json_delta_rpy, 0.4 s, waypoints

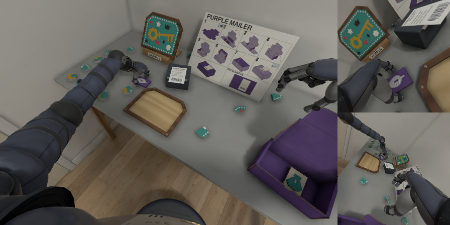R 450 -258 295, 11 13 -99, 63 76 17, 65, tips 15 7 124, 23 86 125, 6 87 125, -10 41 66, -21 39 60. L 722 280 15, 3 3 -100, -93 36 -2, 65, tips 15 -7 124, 24 -87 126, 7 -87 125, -10 -41 66, -22 -39 60. Base. Camera 122 14 602, 57 11 -81, 19 -98 0

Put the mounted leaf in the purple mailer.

{"right": {"position": {"x": 0.1, "y": 0.0, "z": -0.1}, "thumb": {"thumb_x": 0.1, "thumb_y": -0.1, "thumb_z": 0.0}, "index": {"index_x": 0.0, "index_y": 0.2, "index_z": 0.0}, "middle": {"middle_x": 0.0, "middle_y": 0.2, "middle_z": 0.0}, "ring": {"ring_x": 0.0, "ring_y": 0.0, "ring_z": 0.5}, "little": {"little_x": 0.8, "little_y": -0.4, "little_z": 0.0}}, "left": {"position": {"x": 0.2, "y": 0.1, "z": 0.1}, "grip": 0.54, "thumb": {"thumb_x": -0.6, "thumb_y": -7.7, "thumb_z": 0.0}, "index": {"index_x": 0.0, "index_y": 6.3, "index_z": 0.0}, "middle": {"middle_x": 0.0, "middle_y": 7.9, "middle_z": 0.0}, "ring": {"ring_x": 0.0, "ring_y": -0.1, "ring_z": -0.1}, "little": {"little_x": 0.3, "little_y": 0.2, "little_z": -0.7}}}
